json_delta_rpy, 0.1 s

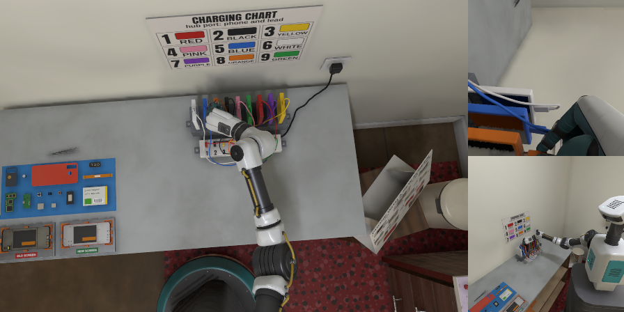R 639 -520 1011, 72 -34 -60, 53 83 17, 0, tips 14 40 125, 16 55 127, 6 45 63, -11 43 56, -22 42 51. Base. Camera 323 -385 2091, 14 -9 -99, -57 -82 -1

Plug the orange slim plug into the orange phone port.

{"arm": {"position": {"x": -0.4, "y": 0.2, "z": -0.4}, "rotation": {"roll": 0.0, "pitch": -0.1, "yaw": 0.5}, "thumb": {"thumb_x": 0.0, "thumb_y": 0.6, "thumb_z": -1.0}, "index": {"index_x": 0.1, "index_y": -0.6, "index_z": -1.0}}}
